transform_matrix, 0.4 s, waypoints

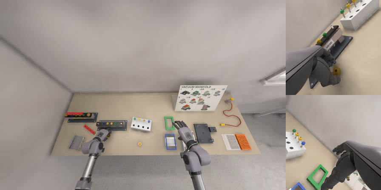R 324 -255 208, 33 9 -94, 91 25 34, 96, tips 15 -12 123, 26 105 124, 5 106 125, -16 106 122, -40 102 103. L 307 316 28, 0 0 -100, -94 34 -1, 40, tips 15 -19 124, 23 -74 126, 5 -74 125, -11 -40 66, -27 -38 59. Base. Head 0 62. Camera 224 0 968, 47 0 -88, 0 -100 0
right matrix: -0.260 0.907 0.331 0.324 0.966 0.245 0.087 -0.255 -0.002 0.342 -0.940 0.208; gripper: 0.096; thumb: 0.015 -0.012 0.123; index: 0.026 0.105 0.124; middle: 0.005 0.106 0.125; ring: -0.016 0.106 0.122; little: -0.040 0.102 0.103
left matrix: -0.341 -0.940 0.005 0.307 -0.940 0.341 -0.002 0.316 0.000 -0.005 -1.000 0.028; gripper: 0.040; thumb: 0.015 -0.019 0.124; index: 0.023 -0.074 0.126; middle: 0.005 -0.074 0.125; ring: -0.011 -0.040 0.066; little: -0.027 -0.038 0.059
base: 0.000 0.000 0.000
head: -0.001 1.081

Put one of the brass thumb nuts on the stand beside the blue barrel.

right matrix: -0.260 0.906 0.333 0.324 0.966 0.245 0.087 -0.255 -0.002 0.344 -0.939 0.208
left matrix: -0.340 -0.940 -0.003 0.307 -0.940 0.340 0.000 0.316 0.001 0.003 -1.000 0.017; thumb: 0.015 -0.019 0.125; index: 0.023 -0.073 0.125
